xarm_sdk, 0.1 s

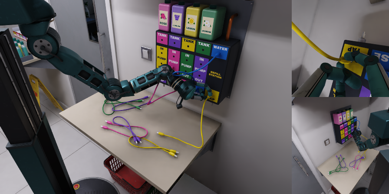R 758 -53 1151, 91 -15 -38, 24 95 21, 23, tips 0 30 106, 16 9 151, -10 6 148. Base. Camera 339 -815 1713, 12 82 -56, 99 -16 -2
arm.set_servo_cartesian([758.3, -52.9, 1150.8, 150.4, 64.2, 138.7])
arm.set_gripper_position(130)
arm.move_thumb(0.0, 29.6, 106.3)
arm.move_index(15.7, 9.1, 150.8)
arm.move_middle(-9.6, 5.6, 148.2)
base.move(0.0, 0.0, 0.0)

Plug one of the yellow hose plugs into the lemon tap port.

arm.set_servo_cartesian([762.5, -47.9, 1150.1, 150.5, 64.3, 138.6])
arm.set_gripper_position(44)
arm.move_thumb(0.0, 29.4, 105.6)
arm.move_index(-7.8, -4.2, 134.8)
arm.move_middle(8.3, -4.4, 135.5)
